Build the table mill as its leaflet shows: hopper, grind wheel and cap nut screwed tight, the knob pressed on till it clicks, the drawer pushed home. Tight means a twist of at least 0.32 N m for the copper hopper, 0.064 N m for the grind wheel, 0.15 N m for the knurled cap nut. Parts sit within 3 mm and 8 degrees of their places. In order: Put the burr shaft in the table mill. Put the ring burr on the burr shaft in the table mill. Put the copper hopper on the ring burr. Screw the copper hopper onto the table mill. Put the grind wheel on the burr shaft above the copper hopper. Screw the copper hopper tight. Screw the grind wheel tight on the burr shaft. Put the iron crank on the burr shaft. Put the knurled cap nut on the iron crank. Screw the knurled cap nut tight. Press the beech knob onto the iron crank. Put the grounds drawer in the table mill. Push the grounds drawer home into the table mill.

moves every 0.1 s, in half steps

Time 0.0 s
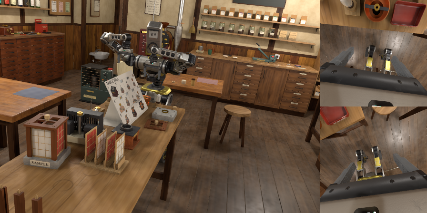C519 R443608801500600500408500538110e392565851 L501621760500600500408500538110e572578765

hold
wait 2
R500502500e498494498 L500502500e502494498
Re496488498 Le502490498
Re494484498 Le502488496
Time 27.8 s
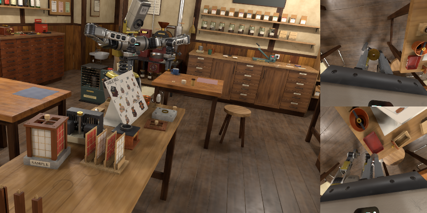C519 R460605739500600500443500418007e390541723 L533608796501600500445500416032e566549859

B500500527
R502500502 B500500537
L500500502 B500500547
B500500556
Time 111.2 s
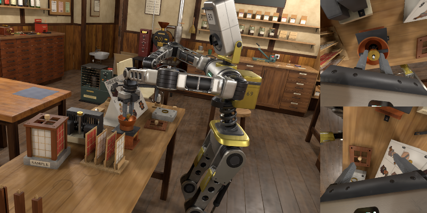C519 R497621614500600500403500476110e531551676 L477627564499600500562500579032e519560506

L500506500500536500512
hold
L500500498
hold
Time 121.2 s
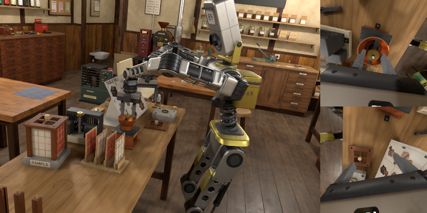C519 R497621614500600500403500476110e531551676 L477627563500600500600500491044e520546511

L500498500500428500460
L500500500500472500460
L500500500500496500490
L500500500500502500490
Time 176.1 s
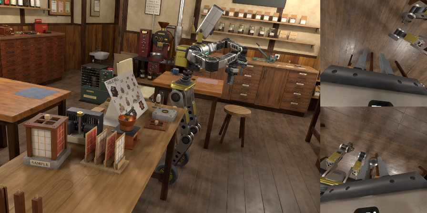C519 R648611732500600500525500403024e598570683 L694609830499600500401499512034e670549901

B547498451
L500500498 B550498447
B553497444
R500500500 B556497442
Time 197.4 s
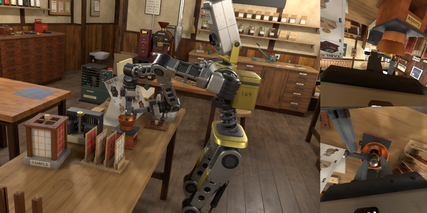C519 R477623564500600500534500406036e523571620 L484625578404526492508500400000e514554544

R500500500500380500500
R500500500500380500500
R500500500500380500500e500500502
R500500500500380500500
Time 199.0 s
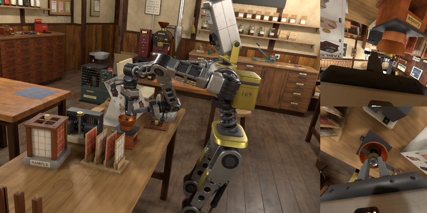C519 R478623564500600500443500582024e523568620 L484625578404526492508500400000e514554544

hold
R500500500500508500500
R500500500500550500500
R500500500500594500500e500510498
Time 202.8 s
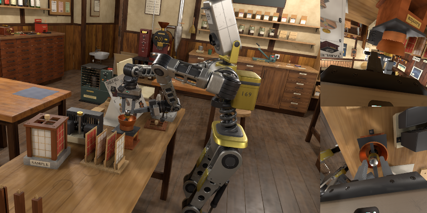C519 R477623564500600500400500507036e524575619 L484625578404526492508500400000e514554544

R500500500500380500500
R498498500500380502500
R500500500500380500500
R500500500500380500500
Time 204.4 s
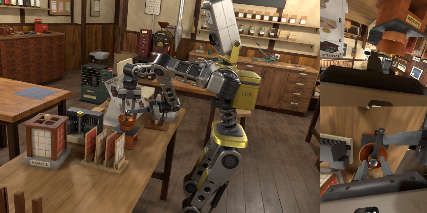C519 R477623564500600500598500521036e523570620 L484625578404526492508501400000e514554544

R500500500500380500500e500506498
R500498500500380500500
R500500500500378500500
R498500500500380500500
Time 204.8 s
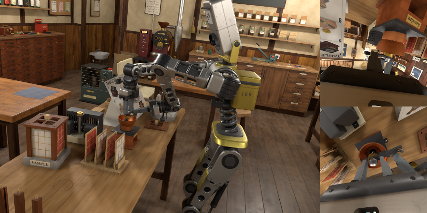C519 R477623564500600500545500589036e523570620 L484626578404526492508500400000e514554544

R500500500500380500500
R500500500500380500500
R500500500500388500464
R500500500500428500500
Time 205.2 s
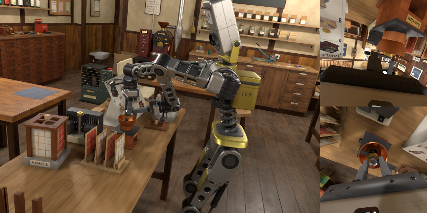C519 R477623564500600500451500587024e523569620 L484625578404526492508500400000e514554544

hold
hold
R500500500500508500500
R500500500500550500500
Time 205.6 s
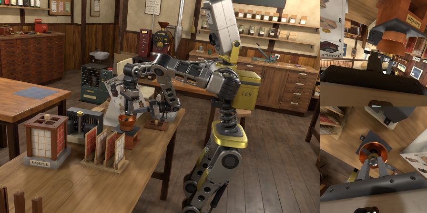C519 R477623564500600500443500582024e523569620 L484625578404526492508500400000e514554544

R500500500500594500500
R500500500500614500500
R500500502500618500500
R500500502500620500500
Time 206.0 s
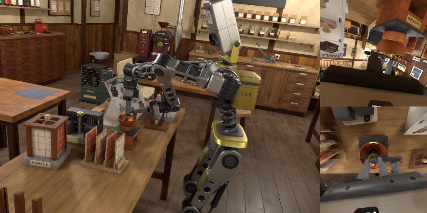C519 R477623564500600500516500599024e523569620 L484625578404526492508501400000e514554544

R500500502500620500500
R500500502500620500500
R500500502502620500500
R500500502502620500500e502512496
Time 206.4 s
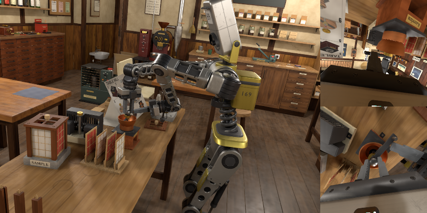C519 R477623564500600500586500551024e523570620 L484625578404526492508501400000e514554544

R500500502500620500500
R500500502500620500500
R500500502500618500500
R500500502500618500500
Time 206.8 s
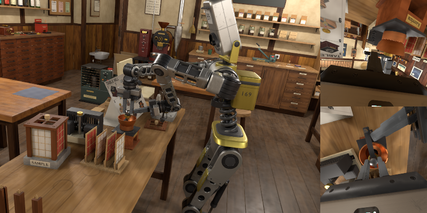C519 R477623564500600500597500476024e523572620 L484625578404526492508501400000e514554544

R500500502502620500500
R500500502502620500500
R500500502502620500500
R500500502502620500500
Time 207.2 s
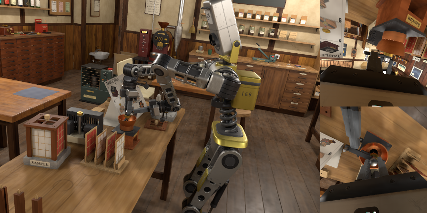C519 R477623564500600499544499410024e523572620 L484625578404526492508501400000e514554544

R500502502502620500500
R500502502502620500500
R500502502502620500500
R500502502502620500500
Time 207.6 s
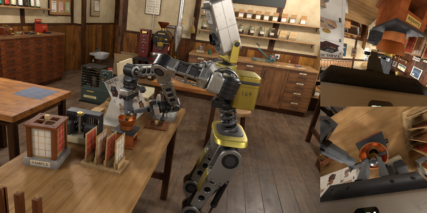C519 R477623564500600499458499409024e523573620 L484625578404526492508501400000e514554544

R500502502502620500500
R500502500502618498500
R500502500500618498500
R502502500500620500500e502514498
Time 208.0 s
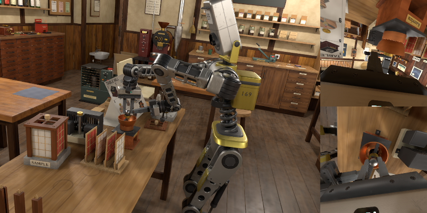C519 R477623564500600500401500485024e523574619 L484625578404526492508501400000e514554544

R500502500500612500500
R500502500500574500500
R500502500500534500512
hold
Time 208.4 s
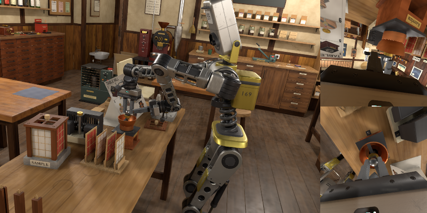C519 R477623564500600500408500539024e524576619 L484625578404526492508500400000e514554544

hold
R500500500500500500500
R500498500
hold
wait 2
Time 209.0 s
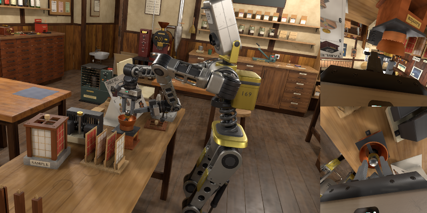C519 R477623564500600500409500541036e524576619 L484625578404526492508500400000e514554544

R500500500500450500500
R500500500500402500500
R500500500500382500500
R500500500500380500500
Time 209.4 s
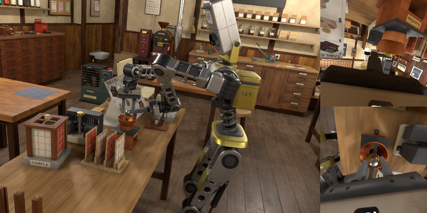C519 R478623564500600500403500474036e523575619 L484625578404526492508500400000e514554544

R500500500500380500500
R500500500500380500500
R500500500500380502500
R500498500500380500500
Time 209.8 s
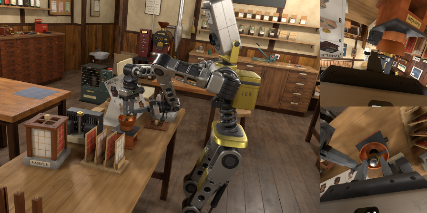C519 R478623564500600500459500409036e523573620 L484625578404526492508500400000e514554544

R500498500500380500500
R500500498500380500500
R500500500500380500500
R500500500500380500500
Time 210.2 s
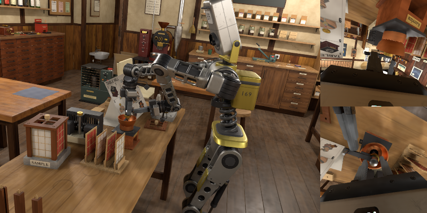C519 R478623564500600500544500410036e523571620 L484625578404526492508500400000e514554544

R500500500500380500500
R500500500500380500500
R500500500500380500500e500502502
R500500500500378500500
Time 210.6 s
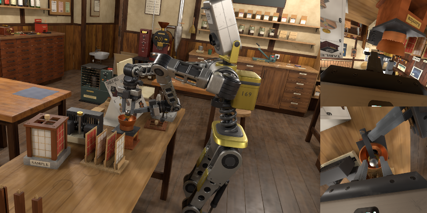C519 R477623564500600500597500478036e523571620 L484626578404526492508500400000e514554544

R500500500500380498500
R500500500500380500500
R500500500500380500500
R500500500500380500500
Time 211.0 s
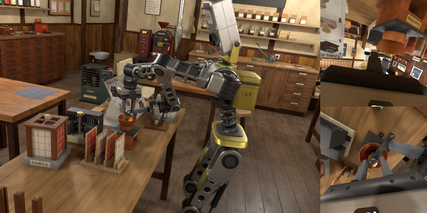C519 R477623564500600500579500561036e523570620 L484625578404526492508500400000e514554544

R500500500500380500500
R500500500500380500500
R498500500500380500500
R498500500500380500500
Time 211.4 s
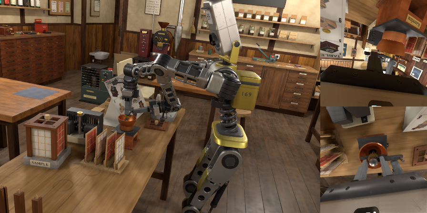C519 R477623564500600500502500600036e523569620 L484625578404526492508500400000e514554544

R500500500500380500500
R500500500500388500464
R500500500500428500500
hold
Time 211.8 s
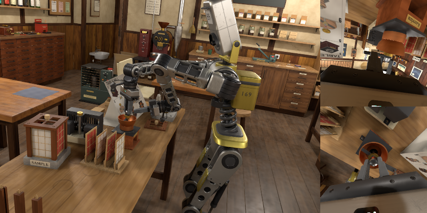C519 R477623564500600499443500582024e523569620 L484625578404526492508500400000e514554544

hold
R500500502500508500500
R500500502502548500500
R500500500502594500500
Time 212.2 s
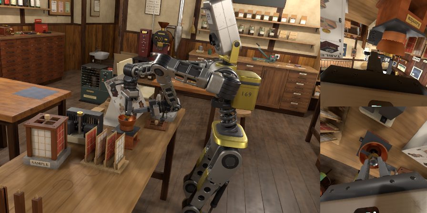C519 R477623564500600500462500593024e523568620 L484625578404526492508501400000e514554544

R500500502500616500500e500512500
R500500502500618500500
R500500502500620500500
R500500502500620500500
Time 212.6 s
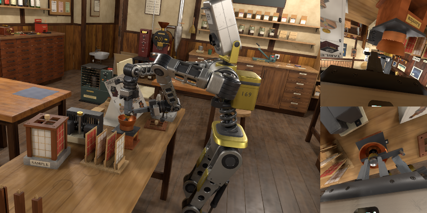C519 R477623564500600499537501593024e523570620 L484625578404526492508501400000e514554544

R500500502502620500500
R500500502502620500500
R500500502500620500500
R500500502500620500500
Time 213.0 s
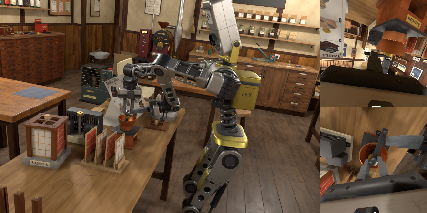C519 R477623564500600500595500531024e523571620 L484625578404526492508501400000e514554544

R500500502500620500500
R500502502500618500500
R500502502500618500500
R500502502502620500500
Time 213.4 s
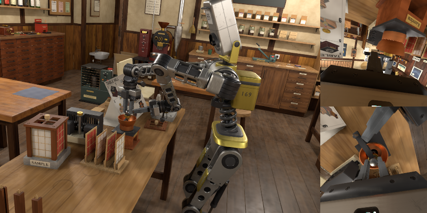C519 R477623564500600499578500438024e523571620 L484625578404526492508500400000e514554544

R500502502502620500500
R500502502502620500500
R500502502502620500500
R500502502502620500500
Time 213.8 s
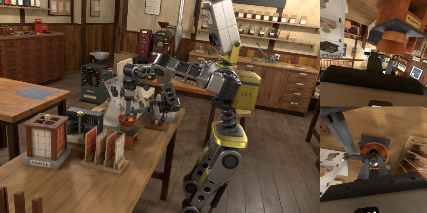C519 R477623564500600499502499400024e523572620 L484625578404526492509500400000e514554544

R500502502502620500500e504512500
R500502502502622500500
R500502502500622500500
R500502502500620498500
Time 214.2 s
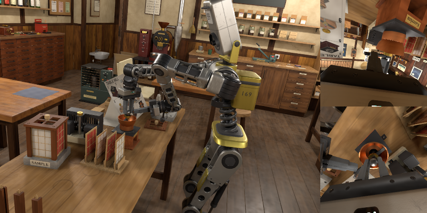C519 R477623564499600500432499427024e523574620 L484626578404526492509500400000e514554544

R500502502500620498500 L498500502
R502502500500614500500
R502502500500572500500
R502500500500528498500
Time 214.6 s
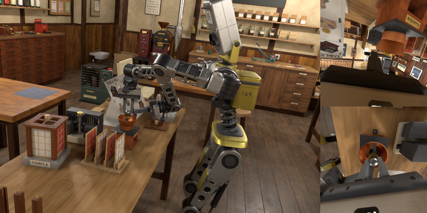C519 R477623564499600500400499493024e523575620 L484626578404526492509500400000e514554544

hold
hold
R502500500500502500516
hold
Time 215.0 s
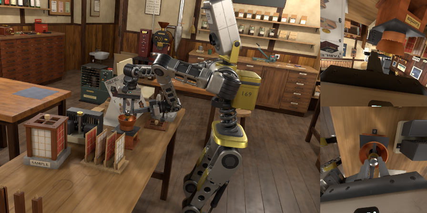C519 R477623564499600500400499494025e523575620 L484626578404526492509500400000e514554544

R500500500500500498500
hold
R500500498
hold
hold
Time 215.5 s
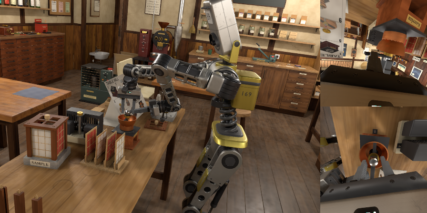C519 R477623564500600500400500494040e523575619 L484625578404526492508500400000e514554545

R500474500500500500510 L524494502
R503450508500498500500 L550488503502500498500
R513446545500486500500 L568480499515496487500
R522462587500474500500 L570472491532490476500
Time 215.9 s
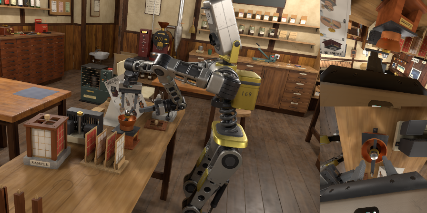C519 R479616568500600500400500490050e523572624 L493623578405530492509505401000e514554544

R528482616500466500500 L542462467542482469500e482464413
R533498626500464500500e515502637 L510456441548478465500e487450371
R535506628500464498500 L493452428550474463500
R535510628500464498500 L489454427547470461500
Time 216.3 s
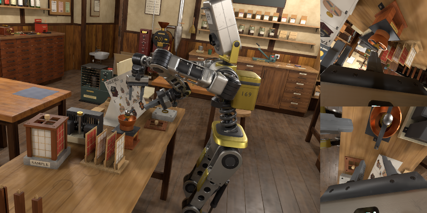C519 R485613593499600500406499466050e526572652 L498614568417556493529532410000e512545519

R535512630500464498500 L491458426543466461500
R535512632502464500500 L495464422539464461500
R537510630502464500500 L498474416537462461500e563500359
R539510628500464498500 L504486412533458460500
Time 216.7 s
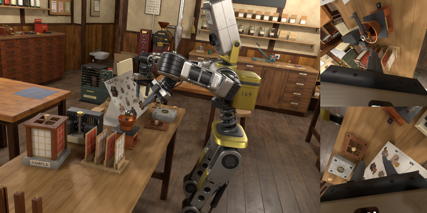C519 R493616621499600500418499442050e538574675 L497607551439579495561543434000e521543485

R543508627500464498500 L510504413531456460500
R547510625502464498500 L516520413527454460500
R556518616502464500500 L520534414523452460500
R566530610500464500500 L522540416519452459500
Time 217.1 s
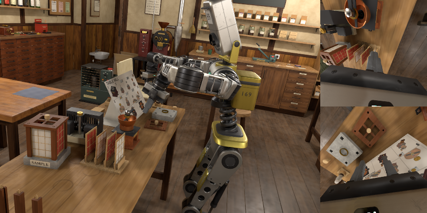C519 R503618647500600500437500423050e558574693 L500610532466594497589531468000e536550464

R571542603500464498500 L525544420515452459500
R573548599500464498500 L523544426511452461500
R575552597502464500500 L518538441506460468500e529512480
R575554595502464500500 L513526459502472476500e517504489
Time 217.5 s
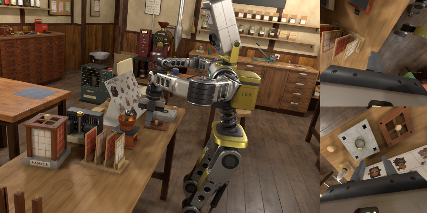C519 R519628668500600500459500409050e582572703 L504619517495600500600505502000e545556456

R575556595500464500500 L507512480501484488500
R573556595500464500500
R575554595500464500500
R573554593500464500500 L500500500
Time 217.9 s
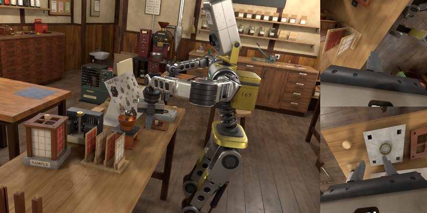C519 R535640689500600500485500401050e602566704 L505620514500600501600500509000e547557456

R570552589502468500500
R564546580502470500500
R546534559500476500500
R529522538500486500500
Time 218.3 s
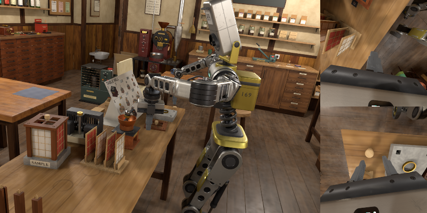C519 R548650705500600500506500400050e611560703 L505620514500600500600500509000e546557456

R513510519500494500500
hold
hold
R500500498
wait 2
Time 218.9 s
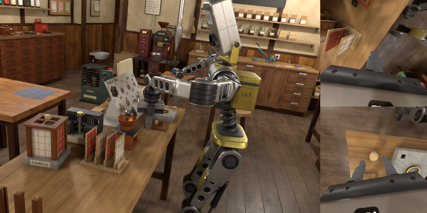C519 R550651708500600500509500400050e612560703 L505620514500600500600500509000e546557456

R500524498
R500546498
R500550498
R500540500
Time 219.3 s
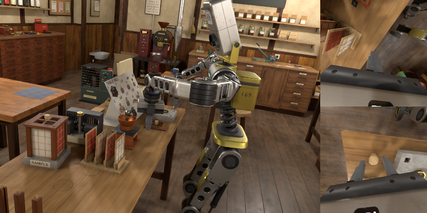C519 R550658707500600500509500400050e609562704 L505620514500600500600500509000e546557456

R500522500
hold
hold
R500500500500500500460
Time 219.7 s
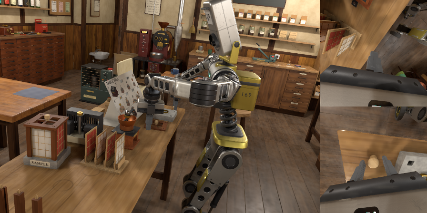C519 R550661707500600500509500400050e607563704 L505620514500600500600500509000e546557456

R500500500500500500460
R500500500500500500460
R500500500500500500490
R500500500500500500490
R500500500500500500490
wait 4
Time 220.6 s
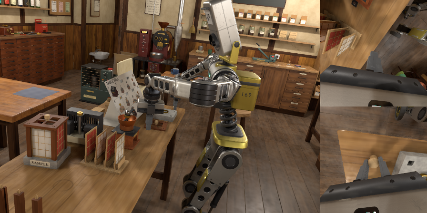C519 R550661707500600500509500400028e607563704 L505620514500600500600500509000e546557456

R500474500500498500500
R500446496
R493416484500496500500
R484398469500492498500
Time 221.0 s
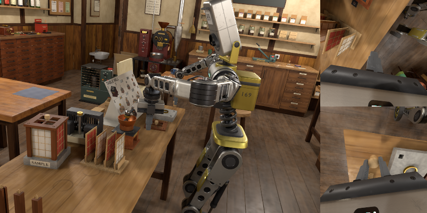C519 R549648705500600500511500401028e611560703 L505620514500600500600500509000e546557456

R470400444500490498500
R459414421500490500500
R447436403500490500500
R443452394500490500500
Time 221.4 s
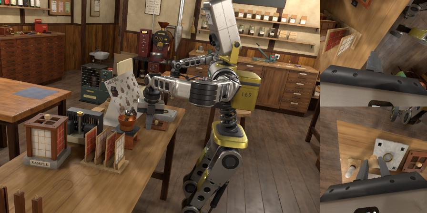C519 R539631688500600501519501402028e610560703 L505620514500600500600500509000e546557456

R440464388500490498500
R440470386498490500500e400546505
R440472384498490500500e387542494
R440472386500490500500
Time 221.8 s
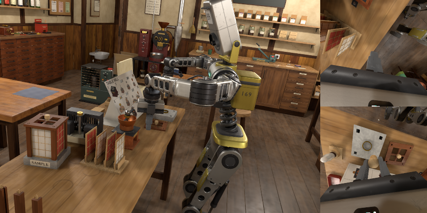C519 R527624663500600500526500403028e589570704 L505620514500600500600500509000e546556456

R440472386500490500500
R440472386498490500500
R440472386498490500500
R440472388500490500500
